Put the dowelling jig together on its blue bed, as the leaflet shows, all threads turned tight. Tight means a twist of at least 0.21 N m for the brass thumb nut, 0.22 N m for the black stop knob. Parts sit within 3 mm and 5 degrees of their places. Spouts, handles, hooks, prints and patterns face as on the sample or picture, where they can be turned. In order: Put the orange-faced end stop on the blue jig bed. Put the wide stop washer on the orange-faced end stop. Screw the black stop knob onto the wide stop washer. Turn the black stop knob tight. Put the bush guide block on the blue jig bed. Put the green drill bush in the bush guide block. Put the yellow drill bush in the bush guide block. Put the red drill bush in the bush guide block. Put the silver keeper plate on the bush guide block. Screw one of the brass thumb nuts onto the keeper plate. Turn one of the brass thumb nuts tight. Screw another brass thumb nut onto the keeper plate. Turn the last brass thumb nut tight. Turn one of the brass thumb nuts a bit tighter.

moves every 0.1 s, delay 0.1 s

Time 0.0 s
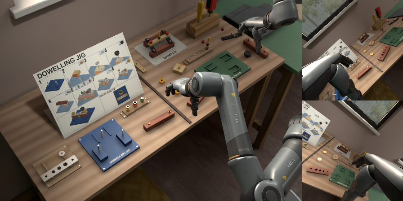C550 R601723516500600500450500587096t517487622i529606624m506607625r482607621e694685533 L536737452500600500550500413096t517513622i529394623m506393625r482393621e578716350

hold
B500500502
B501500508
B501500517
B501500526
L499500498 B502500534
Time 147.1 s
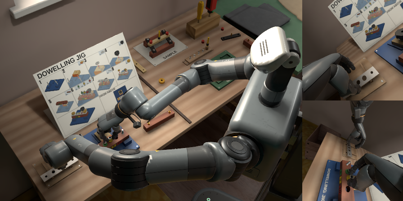C550 R466786446500600500402500482001t517534624i524558624m506544567r487542559e560754506 L418791421500600500563500423047t517485624i526422625m506422625r487460566e493693359

R500505500i500497499
R500505500t502507498
R500499500t502509498i500496499m500500499r500500499
R500499499t502509497i500495498
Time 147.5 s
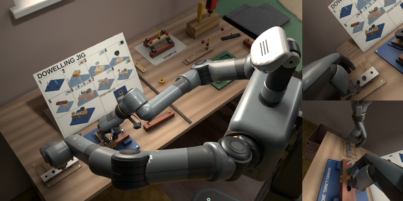C550 R466788447499600500402499482001t517533624i524557624m506544567r487542560e560755506 L418791421500600500563500423047t517485624i526422625m506422625r487460566e492693359

Rm500500498r500501498
Rm500500498
hold
hold
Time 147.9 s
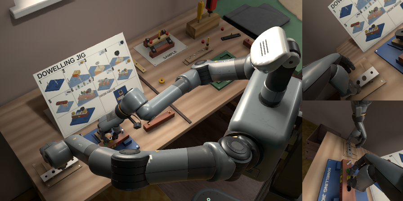C550 R466787447500600500402500482000t517534623i524558624m506544565r487542558e560755506 L418791421500600500563500423047t517485624i526422625m506422625r487460566e492693359

R499499499t501506499i499496499
Rt501502500i500498500
Rt500499500i500501500
R500499500i500502500
R500494500t500499499i500503500
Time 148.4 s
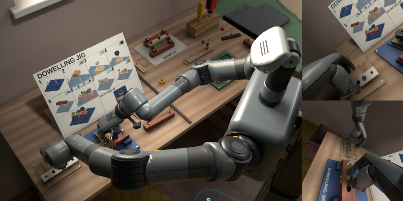C550 R466787446500600500402500482003t516532624i524558624m506544565r487542558e560755506 L418791421500600500563500423047t517485624i526422625m506422625r487460566e492693359

R500488500t500502499i500501500
R502483505500501500500t500499500i500503500
R506482512500502500500t500492500i501508500m500499505r500499504
R511488525500504500500t500491501i501509501m500500506r500498506
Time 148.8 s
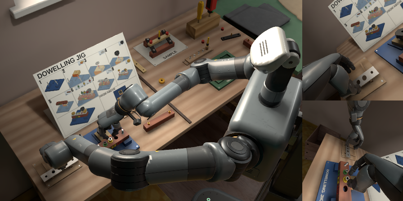C550 R467782448500600500402500483004t517532623i525561624m506544565r487542558e559754507 L418791421500600500563500423047t517485624i526422625m506422625r487460566e493693359

R516496537500507500500t500493500m500500506r500498506
R520501548500509499500i500503500m500500505r500499505
R522501554500510499500m500500504
R523501556500510500500i500501500m500500503e535503528
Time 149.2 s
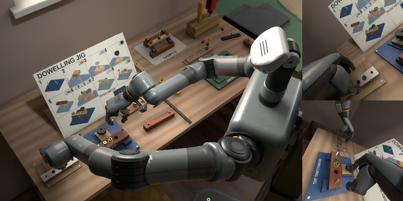C550 R474780465500600500400500494016t516524623i525569625m506544573r487540565e568755516 L418791421500600500563500423047t517485624i526422625m506422625r487460566e493693359

R524501555500510500500e537500527
R523501554500510500500
R522502552500510499500
R518507542500508499500
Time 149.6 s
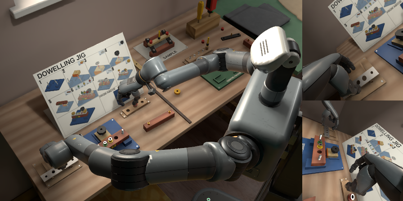C550 R484780489499600500400499509017t516523623i526570625m506544575r487540566e584756527 L418791421500600500563500423047t517485624i526422625m506422625r487460566e492693359

R512511530500506500500
R506514516
R502513506
R501508502
